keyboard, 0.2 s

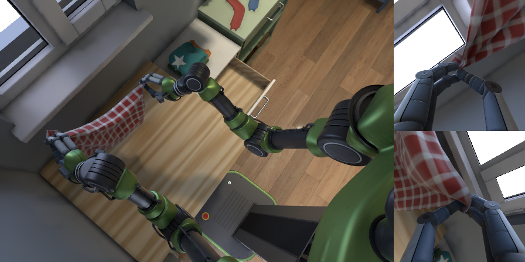R -176 834 432, -91 26 31, -9 -87 48, 0, tips 0 -3 141, 12 5 145, -12 4 144. L -389 680 165, -76 19 62, -29 76 -58, 0, tips 0 2 140, 12 -9 145, -12 -2 143. Base. Camera 1918, 3 96 28, 100 -3 0

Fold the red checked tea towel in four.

R> r14 w9 i3 e2 l2 L> a6 f9 w1 i3 q1 l3
